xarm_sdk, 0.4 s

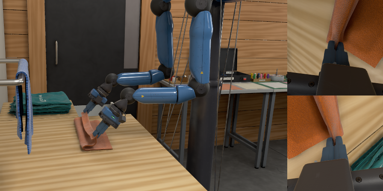R 482 -227 867, 63 -3 -77, 77 -3 63, 4. L 496 142 867, 64 -2 -77, -77 3 -64, 4. Base. Camera 765 1517 1384, -32 -92 -23, -95 32 4
right.set_servo_cartesian([482.0, -227.0, 867.5, 140.7, 0.3, 87.8])
right.set_gripper_position(40)
left.set_servo_cartesian([496.0, 142.3, 867.3, -140.5, 0.0, -92.1])
left.set_gripper_position(40)
base.move(0.0, 0.0, 0.0)

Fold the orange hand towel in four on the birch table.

right.set_servo_cartesian([460.6, -226.0, 842.4, 134.5, 0.2, 87.9])
right.set_gripper_position(0)
left.set_servo_cartesian([474.1, 143.5, 842.1, -134.4, 0.0, -92.3])
left.set_gripper_position(0)
base.move(0.0, -0.2, 0.0)
